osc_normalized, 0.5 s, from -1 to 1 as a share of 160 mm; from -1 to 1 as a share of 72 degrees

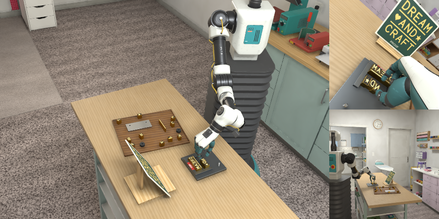R 608 -300 67, 1 -1 -100, 45 -89 2, 12, tips 16 27 124, 15 65 125, 6 43 73, -10 40 64, -21 39 58. Base. Camera 1729 -578 1204, -79 6 -61, 5 100 4

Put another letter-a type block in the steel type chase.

[-0.228, -0.367, 0.069, 0.003, -0.001, 0.397, 0.74, 0.000, 0.000, 0.000, 0.000, 0.000, 0.000, 0.000, 0.000, 0.000, 0.001, 0.000, 0.007, 0.000, 0.000, 0.000, 0.000, 0.000, 0.000]
